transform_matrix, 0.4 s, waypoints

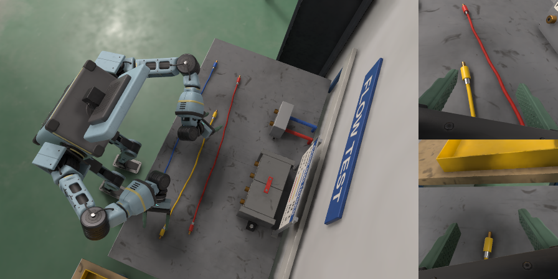R 520 -318 126, 24 -79 -57, -96 -29 0, 84. L 559 256 95, 33 75 -57, 92 -40 0, 84. Base. Camera 756 -494 1737, -10 37 -93, 93 37 5
right matrix: 0.164 -0.958 0.236 0.520 -0.546 -0.288 -0.787 -0.318 0.821 0.000 -0.570 0.126; gripper: 0.084
left matrix: 0.226 0.917 0.330 0.559 0.520 -0.400 0.755 0.256 0.824 0.001 -0.567 0.095; gripper: 0.084
base: 0.000 0.000 0.000

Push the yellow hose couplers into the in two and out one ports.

right matrix: 0.007 -1.000 0.003 0.540 -0.572 -0.007 -0.820 -0.274 0.820 0.004 -0.572 0.080
left matrix: -0.008 1.000 -0.011 0.551 0.567 0.013 0.824 0.281 0.824 0.000 -0.567 0.081
